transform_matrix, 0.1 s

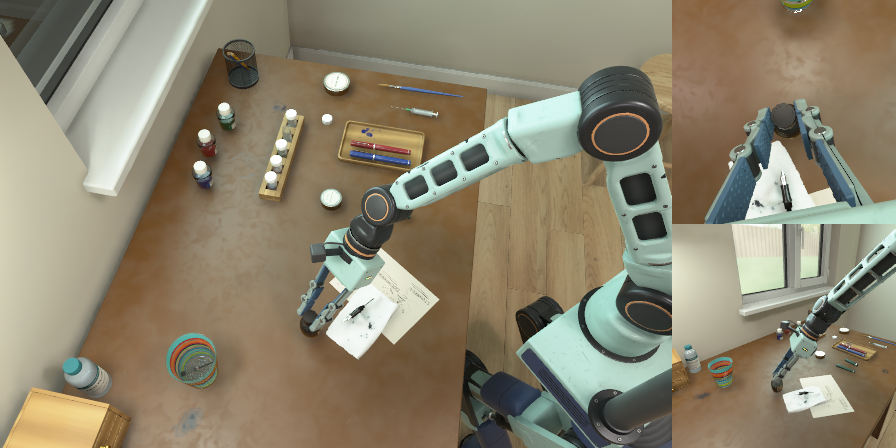R 364 458 83, -5 57 -82, 100 9 0, 27. Camera 29 638 1054, 42 -29 -86, -55 -83 1
matrix: -0.071 0.996 -0.047 0.364 0.818 0.085 0.569 0.458 0.571 0.002 -0.821 0.083; gripper: 0.027

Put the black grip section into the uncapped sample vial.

matrix: -0.072 0.996 -0.047 0.348 0.818 0.086 0.569 0.442 0.571 0.003 -0.821 0.100; gripper: 0.019
